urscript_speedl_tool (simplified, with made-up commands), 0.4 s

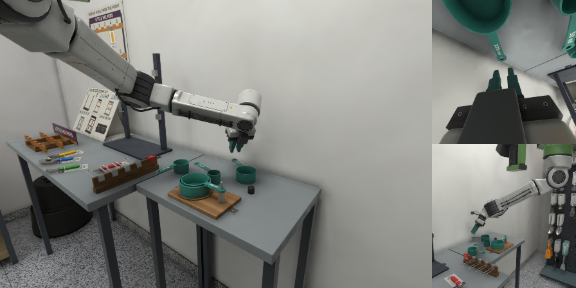R 72 299 847, -14 84 53, -97 0 -26, 18. Base. Camera 388, 0 32 95, 100 1 0

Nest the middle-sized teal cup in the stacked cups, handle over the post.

speedl(in_tool([0.019, -0.005, -0.022, -0.01, 0.00, -0.02]), a=5)
rq_move(168)
set_base([0.000, 0.000, 0.000])
